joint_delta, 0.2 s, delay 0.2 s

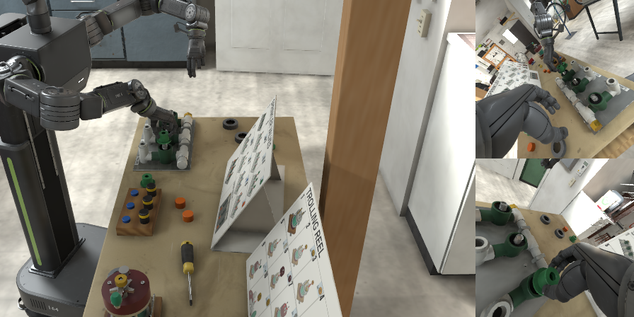R joints 100 34 -110 122 56 -50 59, 447 -5 110, 0 -1 -100, 72 69 0, 25, tips 12 19 104, 20 57 105, 5 55 105, -8 35 47, -18 35 43. L joints 114 77 -110 109 123 -66 -49, 443 281 203, 1 0 -100, -26 97 0, 31, tips 13 -17 105, 20 -61 105, 6 -61 105, -9 -34 55, -18 -32 50. Torso joints 736. Base. Camera 1089 -1310 995, -24 79 -56, 96 29 1

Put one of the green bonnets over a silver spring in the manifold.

R498501500498497502499485t502517495i499491497m500492497r500500500l500500500 L499500500499501500499500t500500500i500501500m500500500r500500499l500500500 B500500500
